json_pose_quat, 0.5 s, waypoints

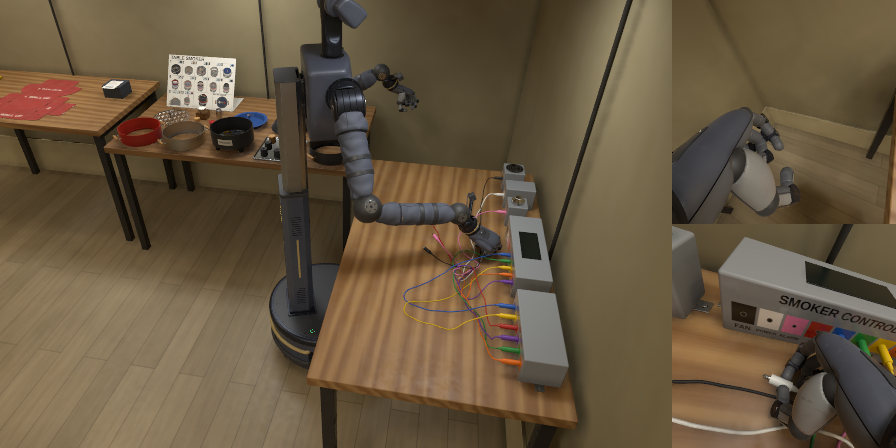R 535 -428 847, 19 28 -94, 83 -55 0, 0, tips 18 35 106, 19 55 108, 6 44 68, -10 40 60, -21 39 54. L 441 350 1024, 14 -31 -94, -91 -42 0, 12, tips 17 -27 107, 17 -66 108, 6 -44 74, -10 -40 66, -21 -39 60. Base. Camera -182 -1757 2032, 11 79 -60, 99 -14 -1
{"right": {"position": [0.535, -0.428, 0.847], "rotation": [0.083, -0.868, -0.465, -0.152], "gripper": 0.000, "thumb": [0.018, 0.035, 0.106], "index": [0.019, 0.055, 0.108], "middle": [0.006, 0.044, 0.068], "ring": [-0.010, 0.040, 0.060], "little": [-0.021, 0.039, 0.054]}, "left": {"position": [0.441, 0.350, 1.024], "rotation": [0.095, 0.831, -0.528, 0.146], "gripper": 0.012, "thumb": [0.017, -0.027, 0.107], "index": [0.017, -0.066, 0.108], "middle": [0.006, -0.044, 0.074], "ring": [-0.010, -0.040, 0.066], "little": [-0.021, -0.039, 0.060]}, "base": [0.000, 0.000, 0.000]}

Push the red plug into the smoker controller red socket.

{"right": {"position": [0.543, -0.410, 0.857], "thumb": [0.019, 0.047, 0.100], "index": [0.021, 0.043, 0.101], "middle": [0.006, 0.045, 0.063], "ring": [-0.010, 0.041, 0.057], "little": [-0.021, 0.041, 0.051]}, "left": {"rotation": [0.095, 0.833, -0.527, 0.142], "gripper": 0.013, "index": [0.017, -0.067, 0.107], "middle": [0.007, -0.044, 0.074]}}
